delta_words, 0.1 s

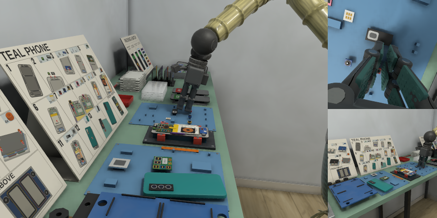R 88 307 910, -21 98 3, 11 0 99, 9. Camera 338, 1 34 94, 100 -4 0

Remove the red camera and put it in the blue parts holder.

R down 1 open 10
